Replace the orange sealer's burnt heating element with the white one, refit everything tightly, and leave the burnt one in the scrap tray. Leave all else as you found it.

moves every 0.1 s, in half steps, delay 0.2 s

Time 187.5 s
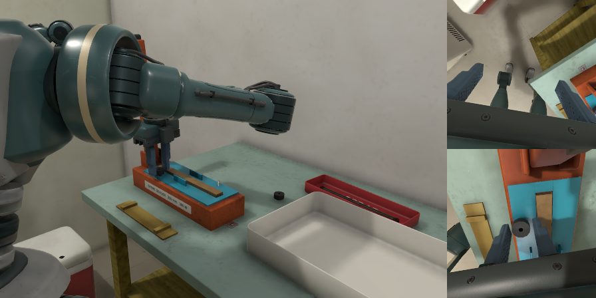C520 R457597475500600500565500576033e521547436 L391570513500600501599501488110e323530487

hold
hold
R500500500500506500500
R500500500500540500500
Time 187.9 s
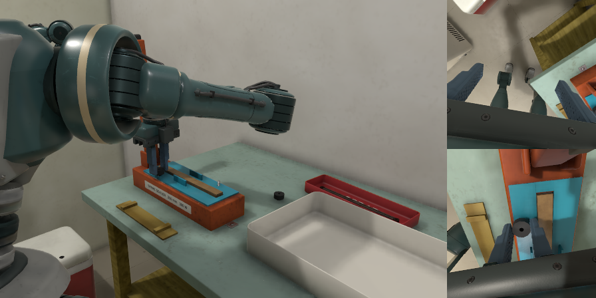C520 R457597475500600500565500576026e521547436 L391570513500600501599500488110e323530487

R500500500500578500500
R500500500500594500500
R500500500500596500500
R500500500500596500500
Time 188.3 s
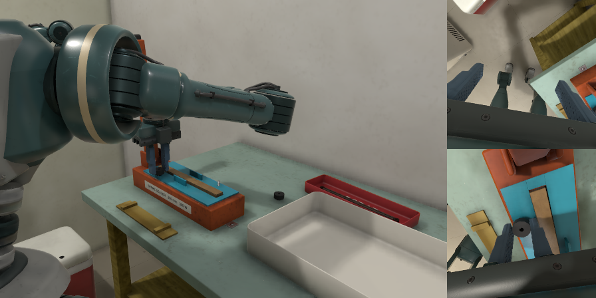C520 R457597475500600500585500553026e521548436 L391570513500600501599500488110e323530487

R500500500500598500500
R500500500500596500500e498502500
R500500500500596500500
R500500500500596500500
